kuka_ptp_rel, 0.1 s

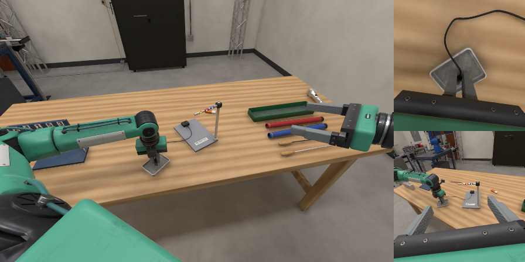R joints 44 23 -22 117 -95 71 -18, 549 -29 358, 20 94 -27, 98 -20 0, 110. L joints 30 72 -44 118 67 -86 -102, 458 416 32, 5 4 -100, 61 -79 -1, 11. Torso joints 622. Camera 128 41 620, 65 35 -67, 47 -88 0

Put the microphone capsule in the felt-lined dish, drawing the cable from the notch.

L: PTP_REL {A1 -0.17, A2 -0.05, A3 -0.10, A4 -0.10, A5 -0.19, A6 0.22, A7 -0.01}
L: GRIP(6.8)
